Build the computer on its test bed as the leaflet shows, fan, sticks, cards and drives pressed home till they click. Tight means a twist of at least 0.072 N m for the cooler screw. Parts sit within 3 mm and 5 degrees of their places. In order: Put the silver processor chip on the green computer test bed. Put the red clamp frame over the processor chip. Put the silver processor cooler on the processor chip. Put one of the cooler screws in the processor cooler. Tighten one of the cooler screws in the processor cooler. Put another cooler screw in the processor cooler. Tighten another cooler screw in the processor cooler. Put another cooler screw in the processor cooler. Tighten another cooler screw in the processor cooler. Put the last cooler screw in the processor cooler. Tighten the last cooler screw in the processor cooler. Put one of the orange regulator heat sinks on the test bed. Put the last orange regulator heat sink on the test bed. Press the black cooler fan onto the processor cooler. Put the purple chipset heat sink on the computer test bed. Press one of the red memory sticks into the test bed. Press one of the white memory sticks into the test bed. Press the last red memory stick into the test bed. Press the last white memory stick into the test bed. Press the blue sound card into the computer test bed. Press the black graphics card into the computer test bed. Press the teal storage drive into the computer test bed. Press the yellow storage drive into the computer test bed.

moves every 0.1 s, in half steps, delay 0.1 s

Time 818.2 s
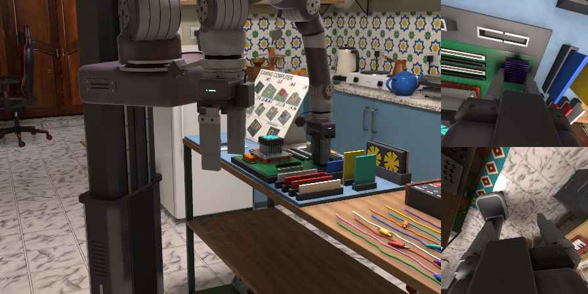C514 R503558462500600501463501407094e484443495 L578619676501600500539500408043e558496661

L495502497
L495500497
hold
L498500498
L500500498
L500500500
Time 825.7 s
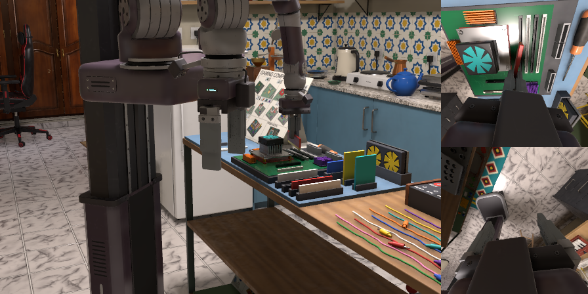C514 R503558462500600501463501407094e484443495 L559603697500600500597500523006e543481673

L498532541502474500500
L499522516502488500500
L501506504
hold
hold
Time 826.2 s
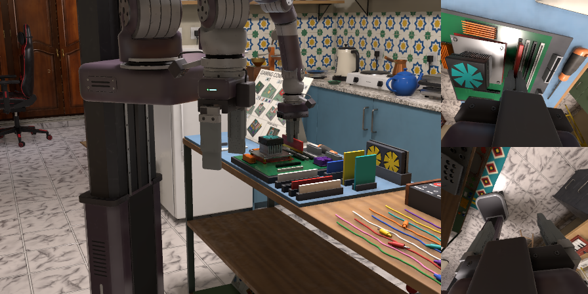C514 R503558462500600501463500407094e484443495 L559609705500600500592500539006e541489678

hold
hold
L500502500
L502504500
L502510498
L500514498
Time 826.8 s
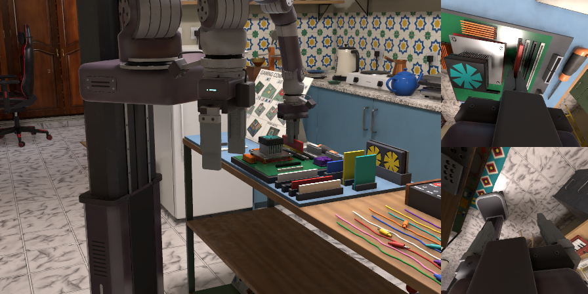C514 R503558462500600501463500407094e484443495 L560609705500600500592500539006e542490678

L500512498
L498506498
L498506500
L500506500
L500504500
